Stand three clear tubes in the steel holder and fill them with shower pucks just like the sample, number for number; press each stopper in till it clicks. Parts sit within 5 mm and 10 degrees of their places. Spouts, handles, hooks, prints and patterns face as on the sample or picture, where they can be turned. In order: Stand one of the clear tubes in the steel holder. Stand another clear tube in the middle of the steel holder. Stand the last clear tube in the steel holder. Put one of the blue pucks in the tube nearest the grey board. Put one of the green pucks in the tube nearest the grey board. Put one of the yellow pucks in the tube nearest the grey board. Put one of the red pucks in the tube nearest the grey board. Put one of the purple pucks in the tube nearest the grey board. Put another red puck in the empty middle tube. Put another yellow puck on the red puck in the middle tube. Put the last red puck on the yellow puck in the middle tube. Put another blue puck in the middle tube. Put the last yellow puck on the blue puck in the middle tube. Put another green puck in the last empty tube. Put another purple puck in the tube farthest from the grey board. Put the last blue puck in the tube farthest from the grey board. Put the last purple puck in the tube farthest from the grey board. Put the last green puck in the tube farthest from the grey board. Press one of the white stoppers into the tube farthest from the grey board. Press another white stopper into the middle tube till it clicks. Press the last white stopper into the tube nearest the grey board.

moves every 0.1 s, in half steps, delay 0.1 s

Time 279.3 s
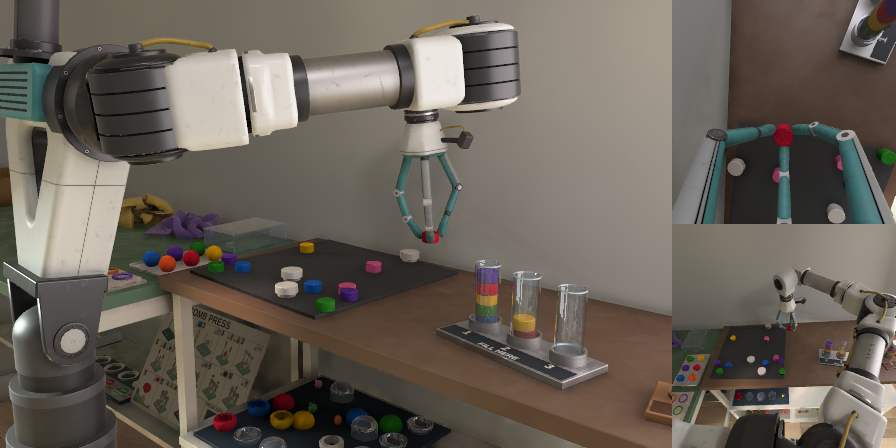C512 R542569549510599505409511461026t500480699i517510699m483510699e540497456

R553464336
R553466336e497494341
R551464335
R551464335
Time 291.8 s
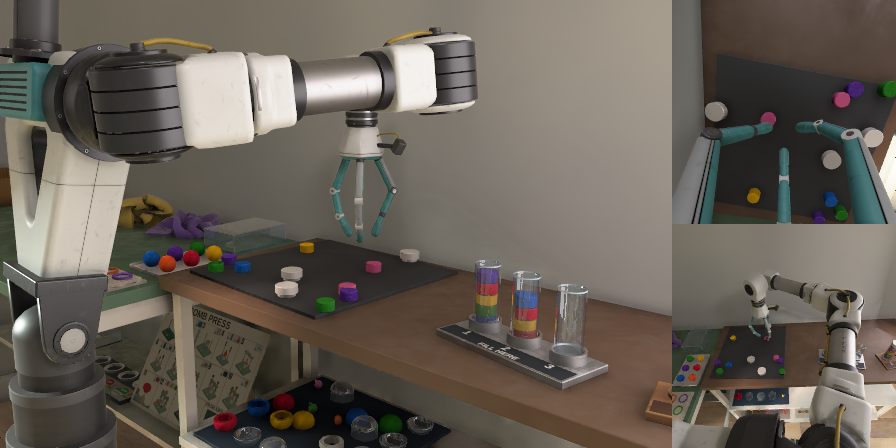C512 R506575580500600503408501460041t500473699i523514700m477513700e525501494

R404522649
R407524646
R414524636
R425526619
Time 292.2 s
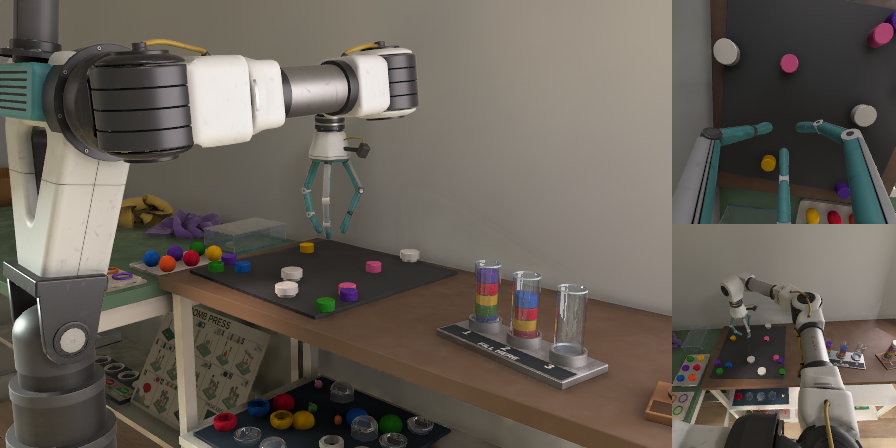C512 R491579605500600504408502460041t500473699i523514700m477513700e505505517

R444530585503500497500
R465530555
R483524526
hold
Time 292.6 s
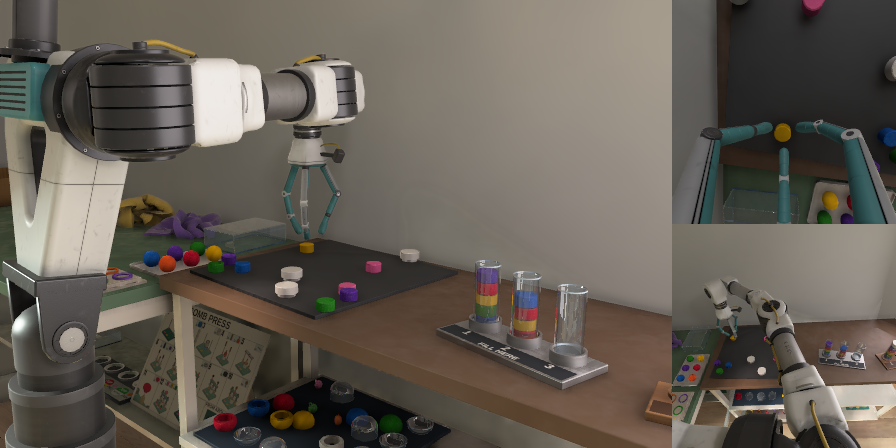C512 R483584618501600504408502460041t500473699i523514700m477514700e491508526

hold
R496498499
hold
hold
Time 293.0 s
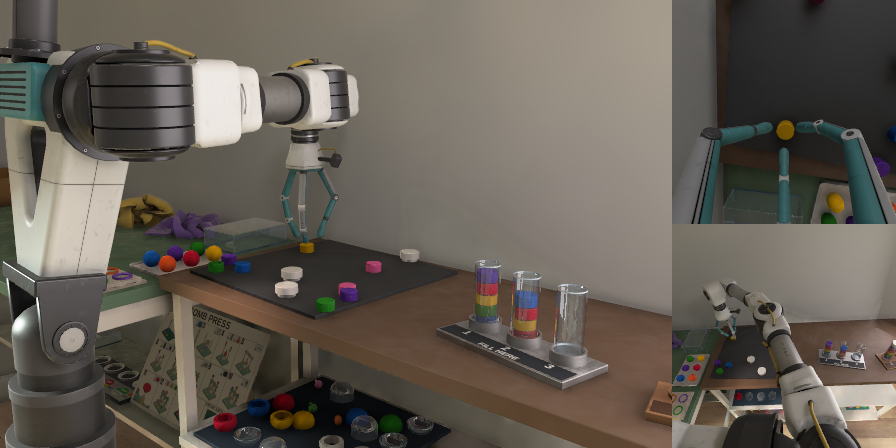C512 R482586620501600505408503460041t500473699i523514700m477514700e490509527

hold
hold
R500498496
hold
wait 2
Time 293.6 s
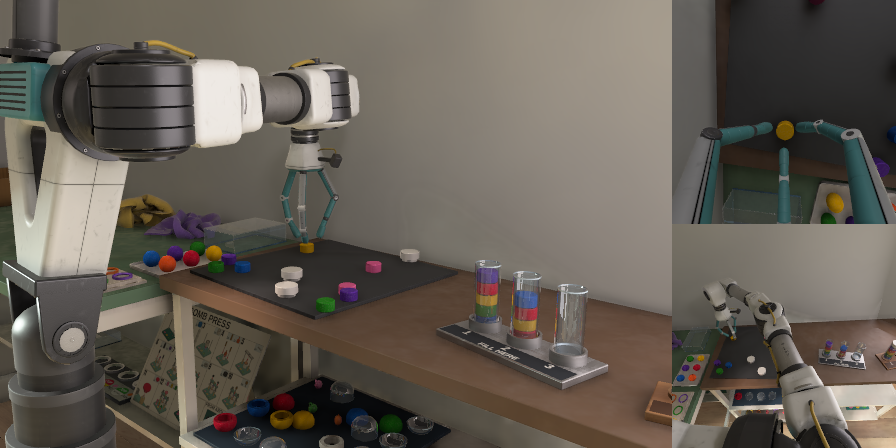C512 R482586619501600505408503460041t500473699i523514700m477514700e490509526

hold
R496508499
R494518498
R494526500
R496528500t500503500i497498500m503498500
R496522499t500508500i495497500m505497500
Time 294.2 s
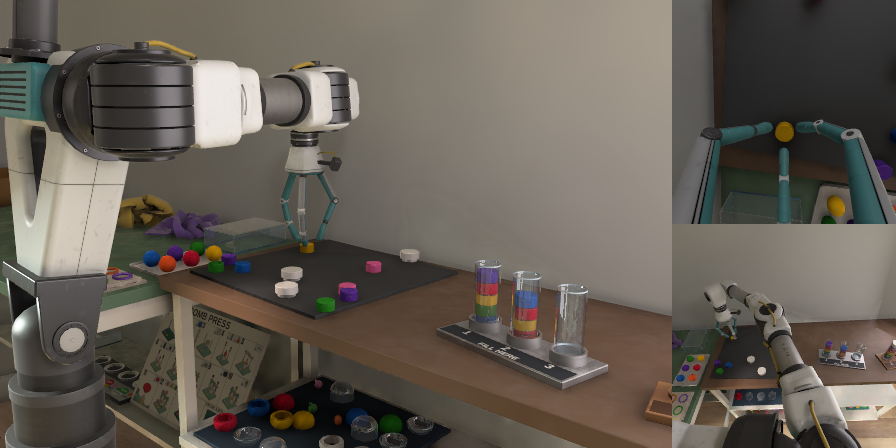C512 R482589619501600505408503460041t500473699i523514700m477513700e490511527

R496514499t500505500i495497500m505497500
Rt500505500i495497500m505497500
Ri497498499m503498499
Rt500506498i493495497m507496497
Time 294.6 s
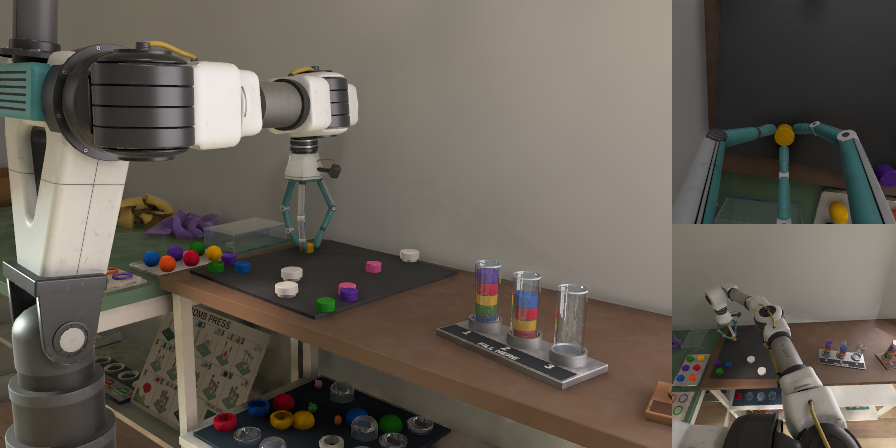C512 R481591619501600505408503460029t500479700i518511700m482510700e489512527

R499498497m507496497
R499492497i493496498
R500482496i493497498
R504460489
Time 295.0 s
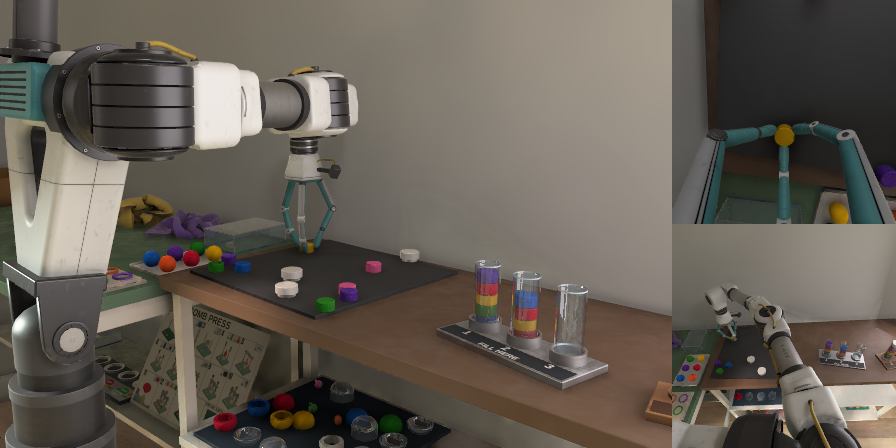C512 R482591619501600505408503460026t500481699i517510699m483510699e490512527

R512440475
R530430445
R550432412499500502500
R568444385
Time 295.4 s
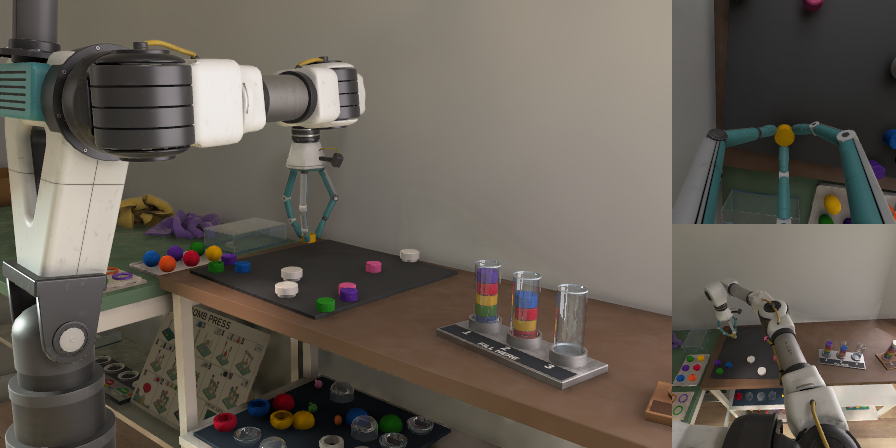C512 R483584616502600505408504460026t500481699i517510699m483510699e495507523

R579456368
R582468358
R583472357
R583472357e595478364
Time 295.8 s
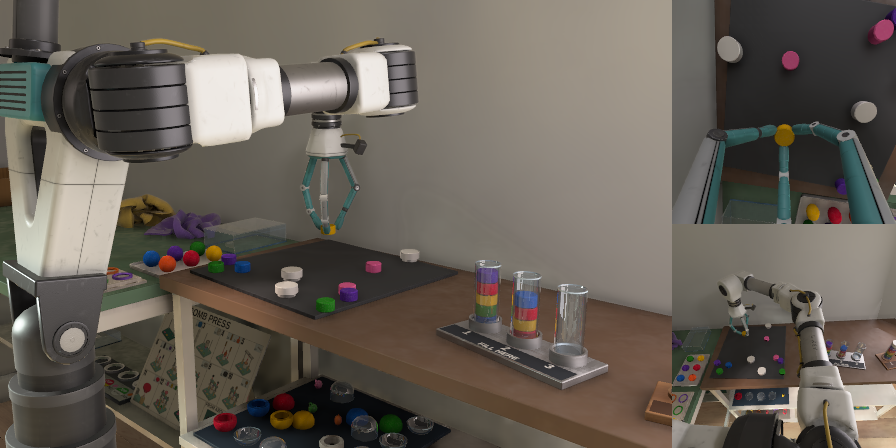C512 R495576597501600506408503460026t500481699i517510699m483510699e516502506

R583472357
R582474358
R582474358
R582474358
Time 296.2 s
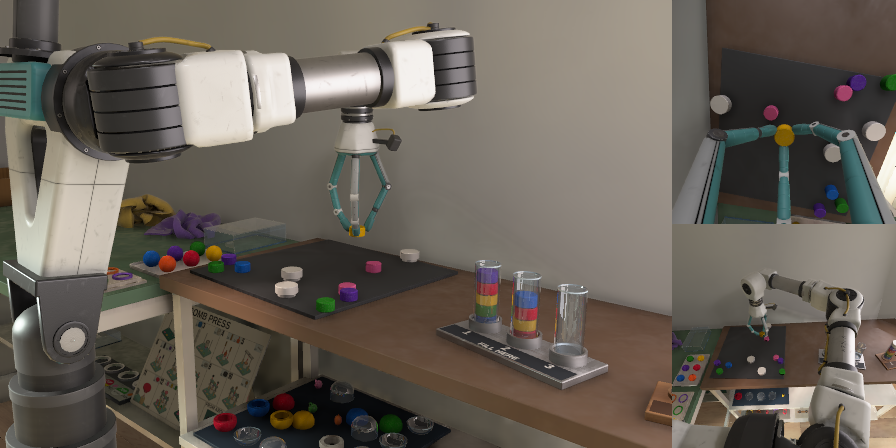C512 R511571570501600506408503460026t500481699i517510699m483510699e534498477

R582472358
R582472358
R582472358
R584474359
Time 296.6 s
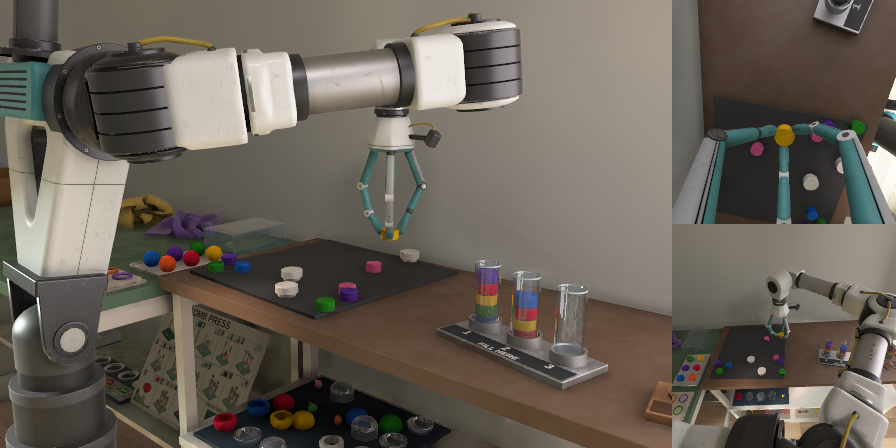C512 R525567547500600506408503460026t500481699i517510699m483510699e540497452

R584474359
R582474358e494498358
R582472358
R582472360m507498498
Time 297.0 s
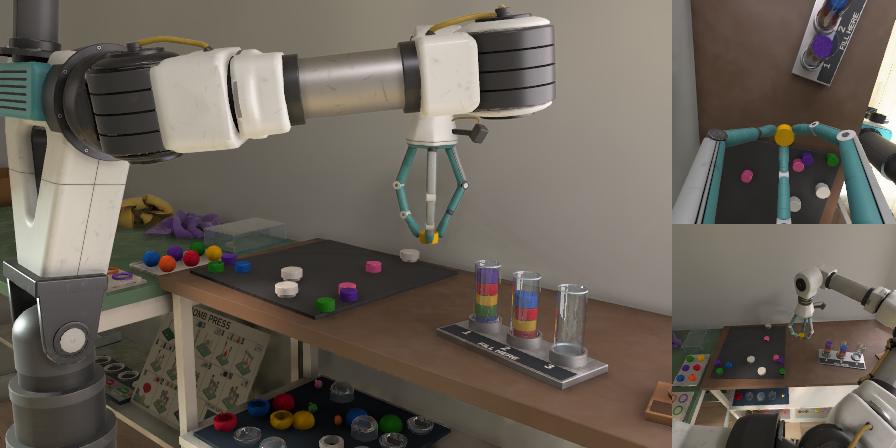C512 R538564527500600505408502460026t500481699i517510699m483510699e541498434

R582472360
R582474360
R580476364
R572486378
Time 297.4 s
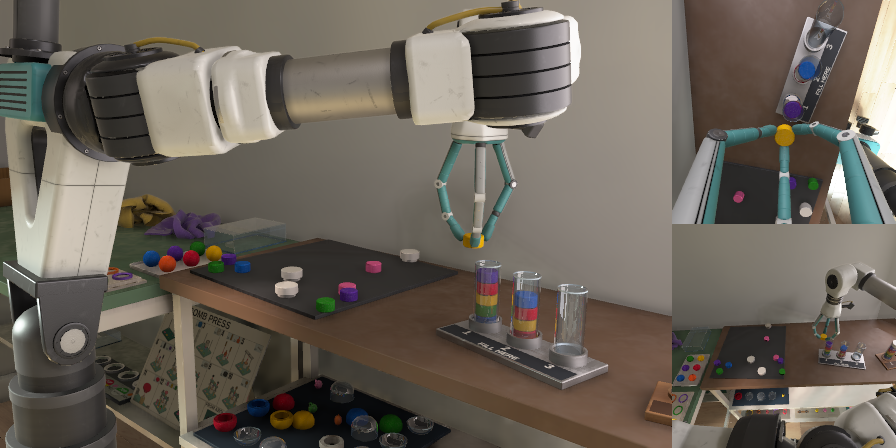C512 R552560504500600505408502460026t500481699i517510699m483511699e537498413

R560500397
R539516429
R523526458
R507522481i493497498m506496498
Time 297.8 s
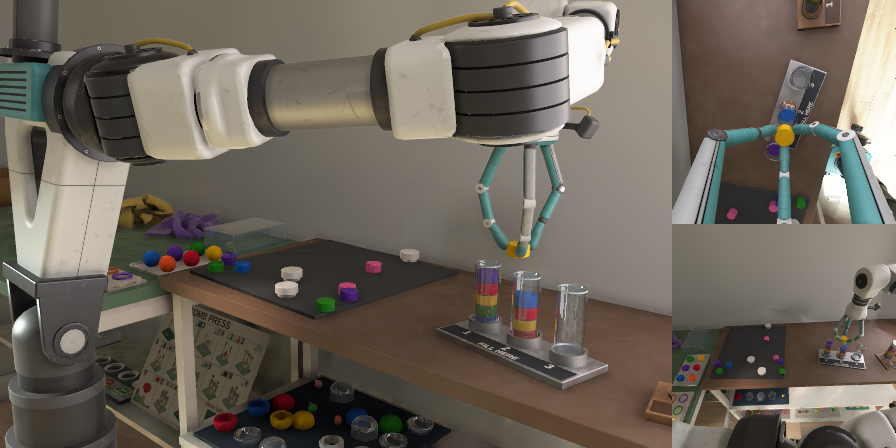C512 R563559486500600505408502460026t500481699i517510699m483511699e532501400

hold
hold
hold
hold
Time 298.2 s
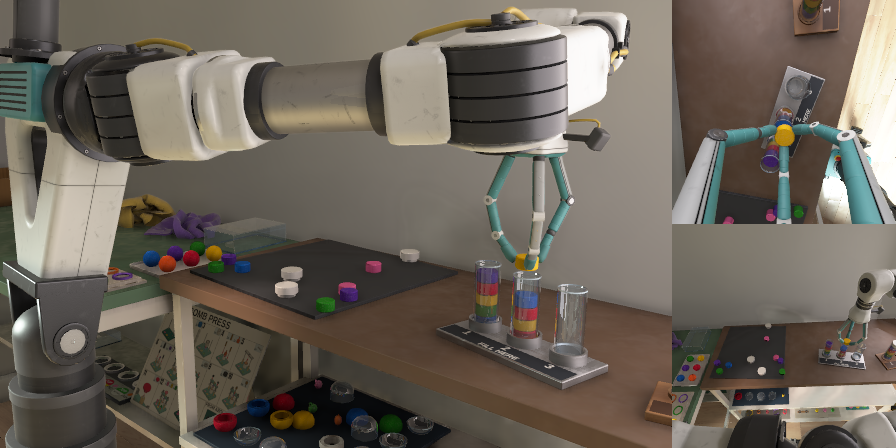C512 R564563483500600505408502460026t500481699i517511699m483510699e531502398

hold
hold
R497496503
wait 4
R499502502
R503508503
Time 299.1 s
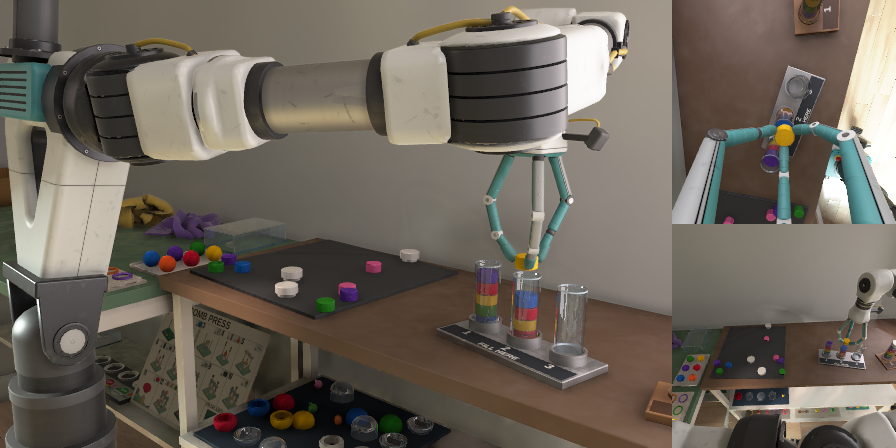C512 R564563484500600505408502460026t500481699i517511699m483510699e531502398

R503514503
R501516503t500503500i494498499m505498499
R497512501501500498500t500501500i498499500m502499500
R496508500t500499500i501500500m499500500
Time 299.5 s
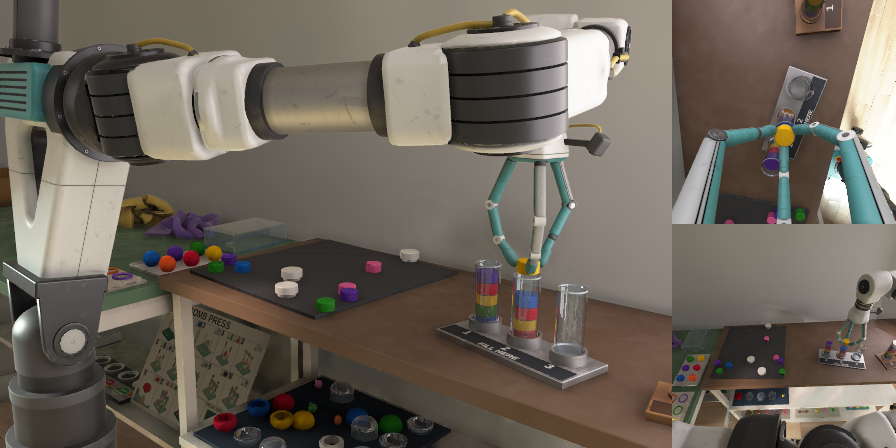C512 R565565484500600505408502460027t500481699i517511700m482510699e532503399

Ri501500500m499500500
Rt500498500i502501500m498501500
R497494501t500497500i502501500
R497488501t500495500i504503500m496502500e500494500
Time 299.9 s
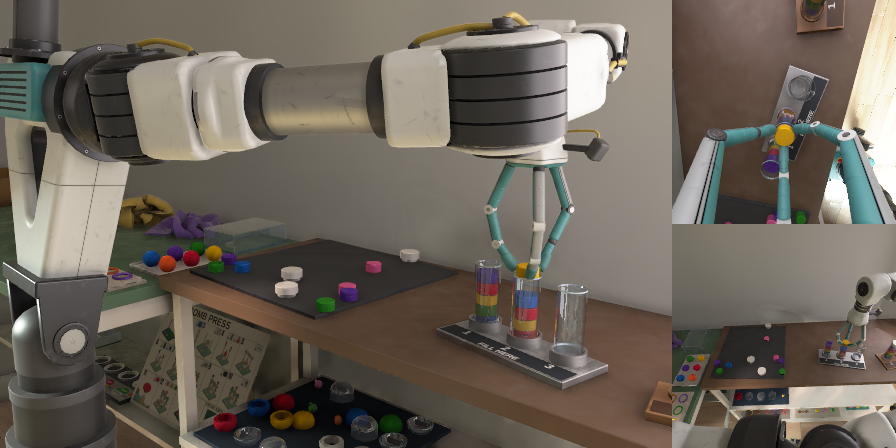C512 R565566484501600505408503460030t500479699i519511700m481511700e531503398

R492470503t500495500i504502500m497502500e500490500
R484458507m497502500e499482502
R462454519e501484507
R437464533
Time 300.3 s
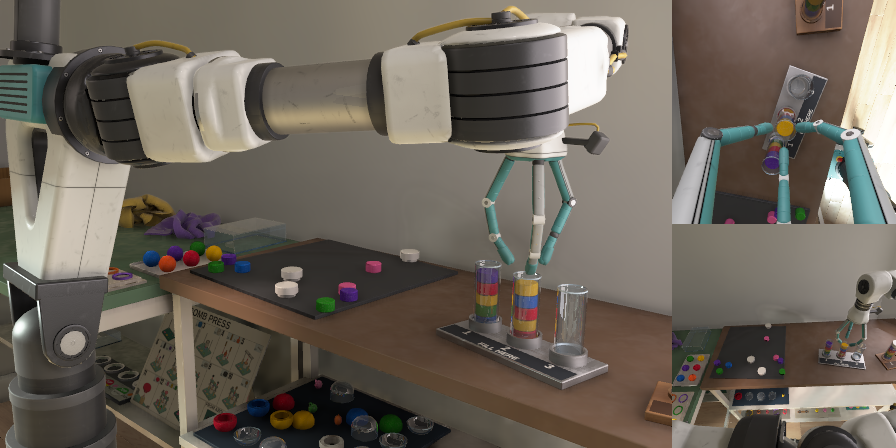C512 R564563485501600505408503460040t500474699i523514700m477513700e531501398

R405488550
R384512564497500501500
R370530571
R363538574497500501500
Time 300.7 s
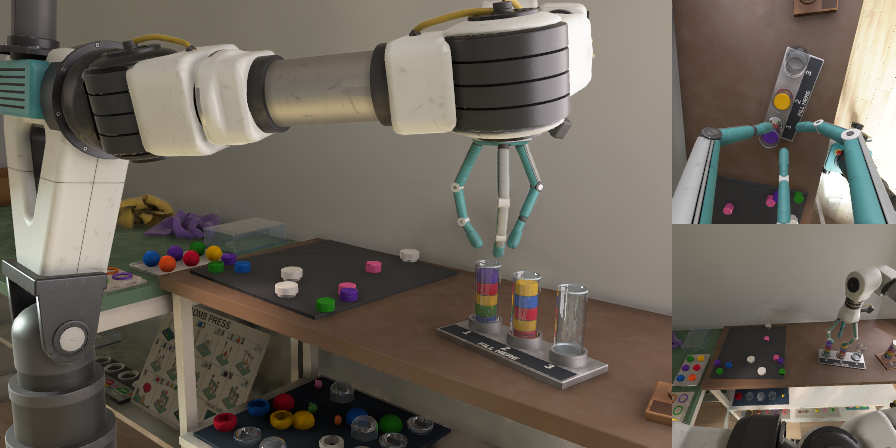C512 R552560491501600505408503460041t500473699i523514700m476514700e533500402

R360542575497500501500e526502571
R359544577497500501500e526496579
R359544577497500501500
R359542577497500501500
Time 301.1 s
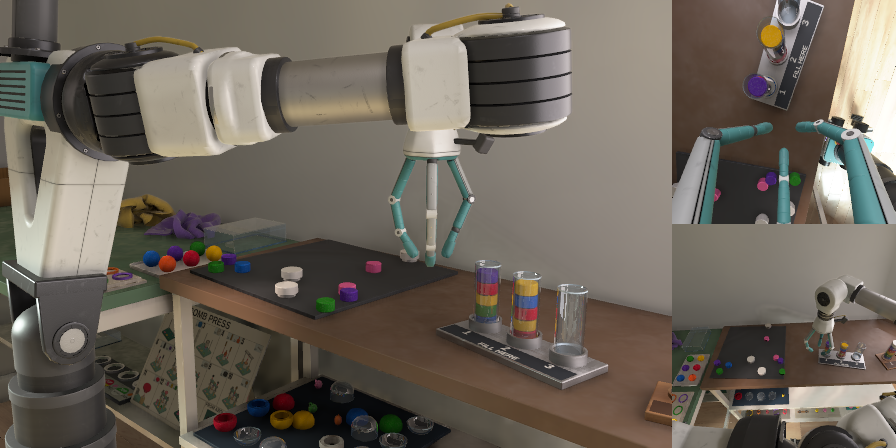C512 R530567503501600503408502460041t500473699i523514700m476514700e537500414

R360546575
R365548573497500501500
R379552566e509516618
R396552555e502516602
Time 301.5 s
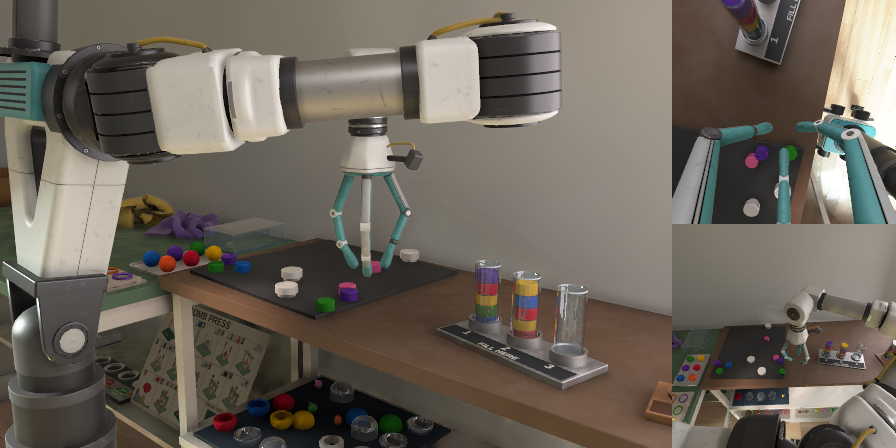C512 R508575516501600501408502460041t500473699i523514700m476514700e541500434

R429550536e499518568
R458546520
R482530508
hold
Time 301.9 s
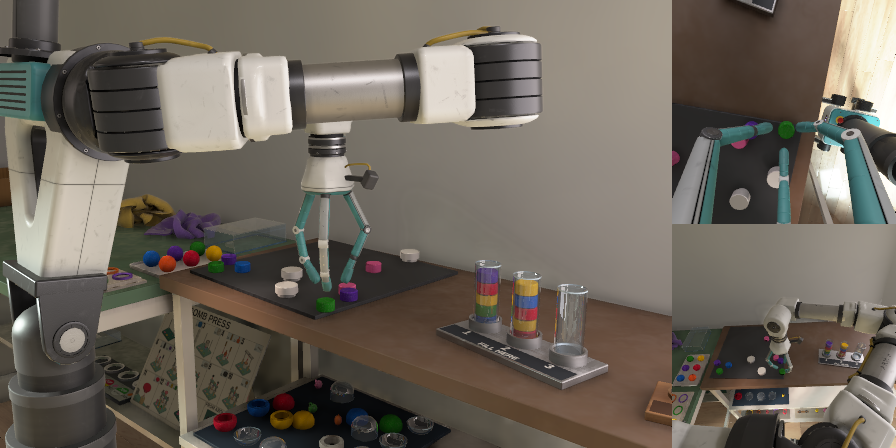C512 R494584523501600500408501460041t500473699i523514700m476514700e541503449

hold
hold
hold
R494510498499500502500
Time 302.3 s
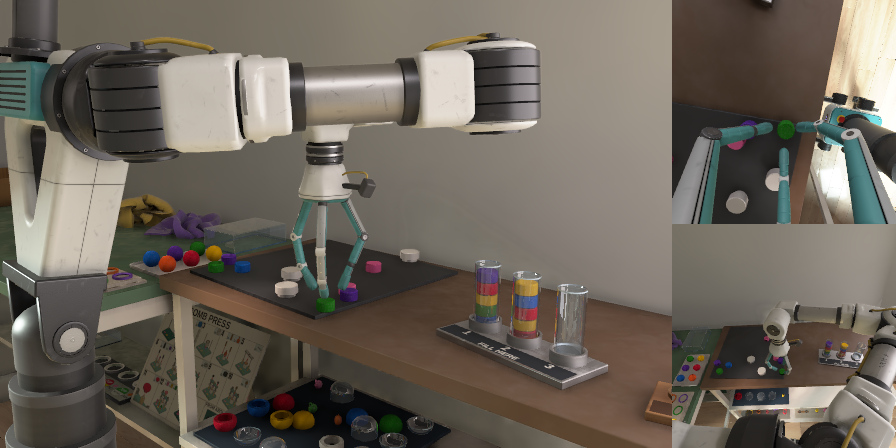C512 R494585523501600501408501460041t500473699i523514700m476514700e541503449

R493520495497500501500
R493530495
R494530498t500502501i497498500m503499500
R496522500t500507501i495497500m508496500
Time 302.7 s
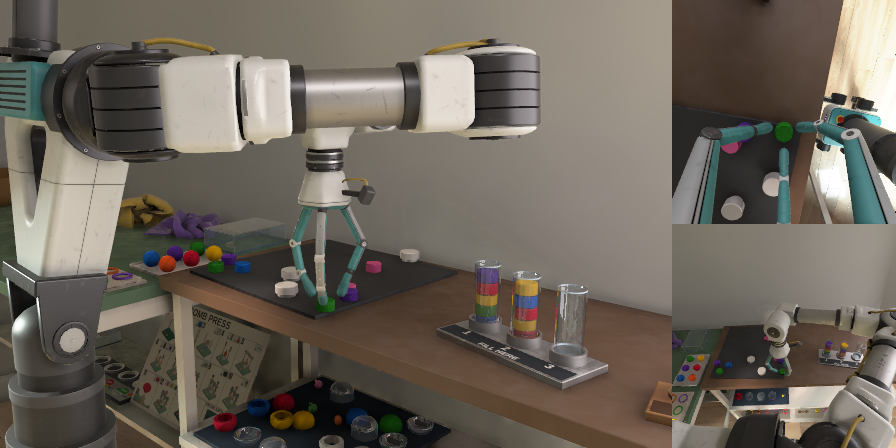C512 R493589523500600500408500460041t500473699i523514700m476514700e541505449

R497514501t500505500m505497500
Rt500506500i495497500m505497500
Rt500503499i498499499m502499499
Rt500506498i493496497m507496497
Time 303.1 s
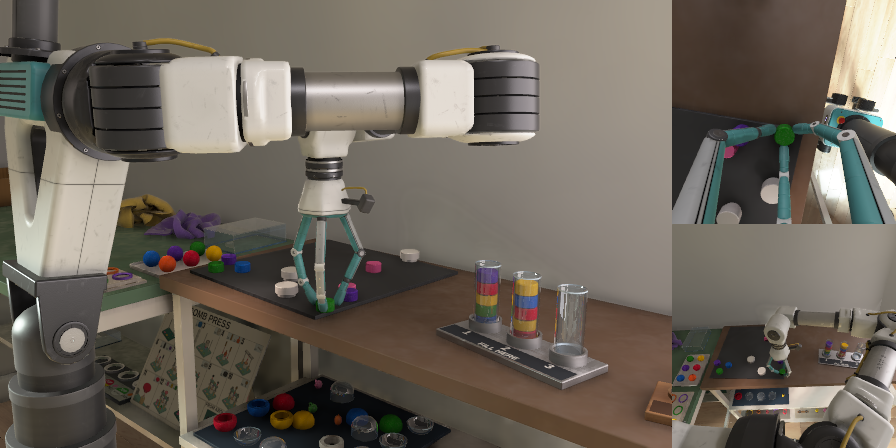C512 R493591523500600500408500460028t500480700i518511700m483510700e541507450

Rt500506498
R498492499i493495498
R498482499t500504499i495497499m504497499
R504460495
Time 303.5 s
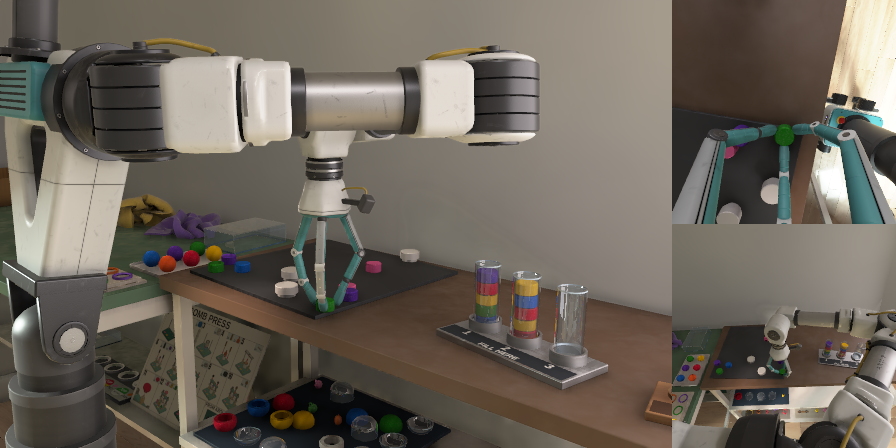C512 R493591523500600500408500460026t500481699i518511699m484510699e541507450

R515442489
R542428470m505497499
R571426451
R600432432e495476373
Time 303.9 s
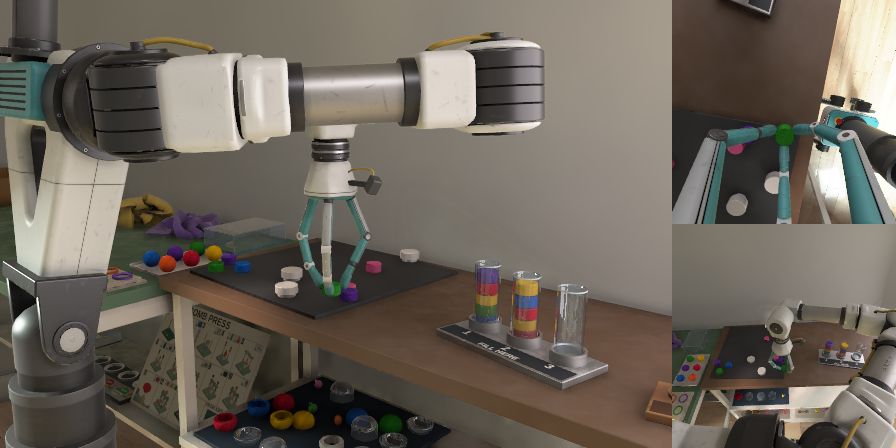C512 R497582520500600500408500460027t500481699i518511699m483510699e541503446

R618444420e487484359
R627452415e480490356
R628456411
R628458411
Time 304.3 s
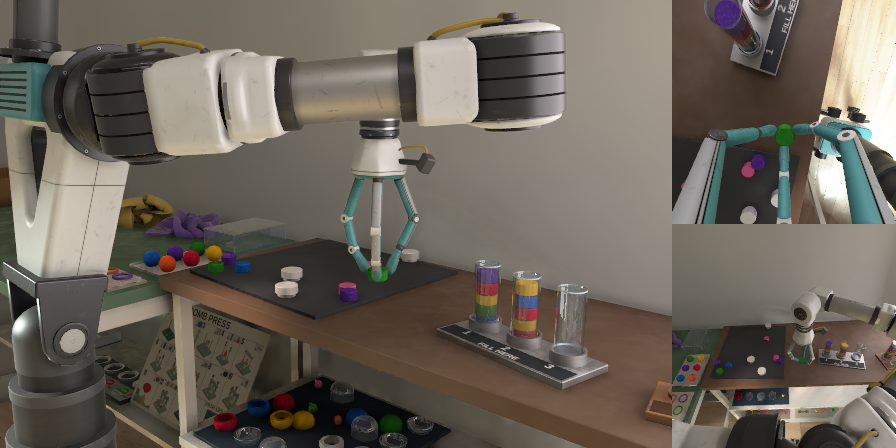C512 R517573508500600500408500460027t500481699i518511699m483510699e540500425

R630460412
R629458414
R629458414
R627458413
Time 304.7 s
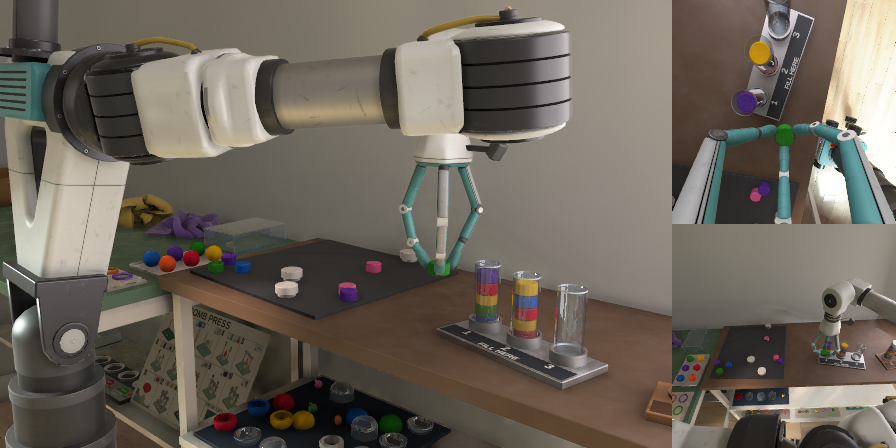C512 R538567493499600500408499460027t500481699i518511699m483510699e535501406

R627460413e474498442
R627460413
R624464416
R610474425
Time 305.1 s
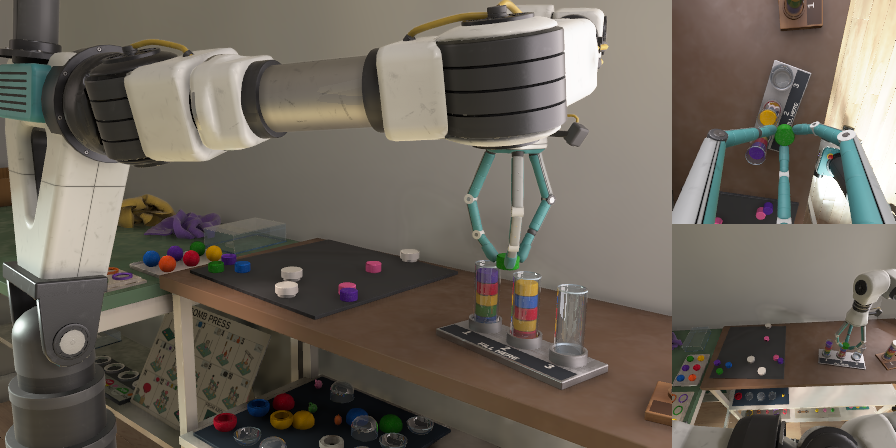C512 R559561479499600500408499460027t500481699i518511699m483510699e530501397

R590490437
R560508457
R534522475
R513520490i496496498m506498498
